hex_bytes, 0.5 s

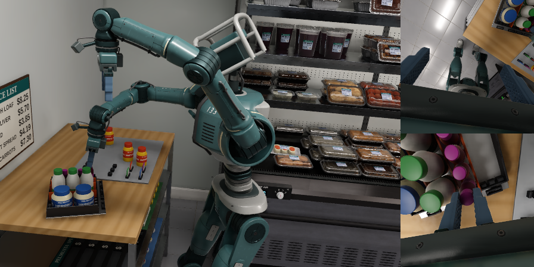R -387 712 1492, -19 98 -2, -12 -1 99, 19. L -254 330 1191, 0 100 0, -28 0 96, 110. Base. Camera 850, 3 35 94, 100 -7 0

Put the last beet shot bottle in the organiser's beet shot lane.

7D27F7937800800800B01800800800800800800000800800800
